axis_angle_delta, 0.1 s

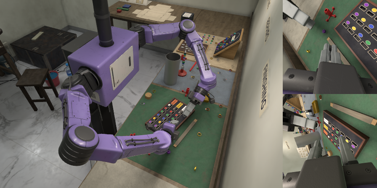R 442 -50 156, 3 85 -53, 12 -53 -84, 43. L 464 67 149, -23 -72 -65, -38 68 -62, 5. Base. Camera 563 -606 930, -34 62 -70, 88 47 -1

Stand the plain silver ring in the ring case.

right position: -1.0 -0.6 2.6; rotation: 0.53 0.78 -0.34 25.7
left position: -1.3 -1.8 2.0; rotation: -0.81 0.30 0.51 14.0; gripper: 0.0
